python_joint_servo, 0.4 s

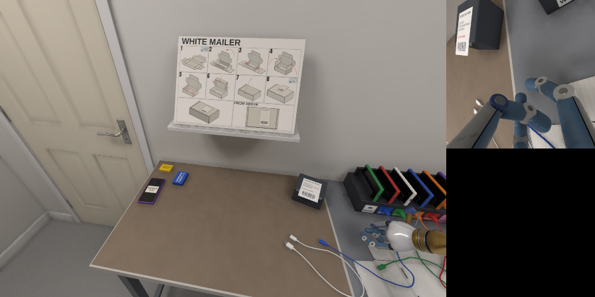R joints 100 95 96 102 115 -63 -46, 495 -261 74, 55 43 -71, -52 -49 -70, 24, tips 0 28 102, 13 8 146, -13 8 146. Torso joints 531. Base. Camera 26 165 720, 79 13 -60, 17 -99 0
arm.servo_j([1.752, 1.665, 1.684, 1.773, 2.002, -1.092, -0.807])
arm.gripper.move(0.024)
arm.move_thumb(0.000, 0.028, 0.102)
arm.move_index(0.013, 0.008, 0.146)
arm.move_middle(-0.013, 0.008, 0.146)
torso.move(0.531)
base.move(0.000, 0.000, 0.000)

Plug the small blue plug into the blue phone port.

arm.servo_j([1.712, 1.657, 1.684, 1.825, 2.060, -1.257, -0.948])
arm.gripper.move(0.023)
arm.move_thumb(0.000, 0.028, 0.103)
arm.move_middle(-0.012, 0.008, 0.146)
